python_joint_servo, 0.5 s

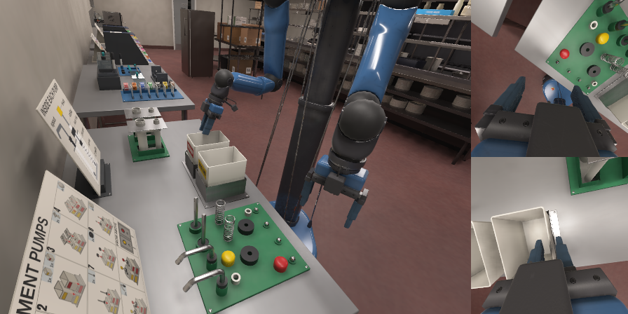R joints 10 -18 122 -6 -85 18, 386 -293 157, 31 -16 -94, -47 -88 -1, 27. L joints 7 29 78 0 -108 -7, 601 280 221, 0 0 -100, 0 -100 0, 94. Torso joints 845. Base. Camera 1070 318 589, -72 -46 -52, -59 81 9
right.servo_j([0.178, -0.310, 2.130, -0.100, -1.484, 0.307])
right.gripper.move(0.027)
left.servo_j([0.122, 0.514, 1.365, 0.000, -1.880, -0.122])
left.gripper.move(0.094)
torso.move(0.845)
base.move(0.000, 0.000, 0.000)

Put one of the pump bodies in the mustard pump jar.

right.servo_j([0.405, -0.151, 2.143, 0.034, -1.633, -0.061])
right.gripper.move(0.064)
left.servo_j([0.121, 0.516, 1.363, -0.001, -1.879, -0.121])
